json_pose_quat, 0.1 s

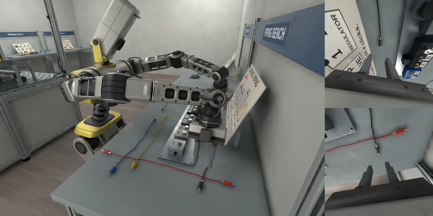R 582 -262 109, -2 -34 -94, 100 -6 0, 36. L 610 207 108, 11 33 -94, -95 31 0, 36. Base. Camera 618 -702 497, -33 85 -42, 93 36 -2
{"right": {"position": [0.582, -0.262, 0.109], "rotation": [0.120, 0.716, 0.675, -0.128], "gripper": 0.036}, "left": {"position": [0.610, 0.207, 0.108], "rotation": [0.141, -0.578, 0.797, 0.103], "gripper": 0.036}, "base": [0.000, 0.000, 0.000]}

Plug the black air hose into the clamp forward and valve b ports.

{"right": {"position": [0.582, -0.261, 0.079]}, "left": {"position": [0.608, 0.208, 0.079], "rotation": [0.141, -0.577, 0.798, 0.102]}}
